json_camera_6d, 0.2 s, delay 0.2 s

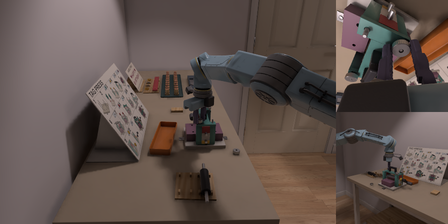R 127 23 940, 2 92 40, -77 27 -58, 25. Base. Camera 529, -3 -91 -41
{"arm": {"position": [0.127, 0.023, 0.940], "rotation": [0.641, 0.291, -0.711, -0.768, 0.268, -0.582], "gripper": 0.025}, "base": [0.000, 0.000, 0.000]}

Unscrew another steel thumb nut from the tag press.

{"arm": {"position": [0.119, 0.021, 0.943], "rotation": [0.992, 0.034, -0.124, -0.127, 0.396, -0.909], "gripper": 0.000}, "base": [0.000, 0.000, 0.000]}
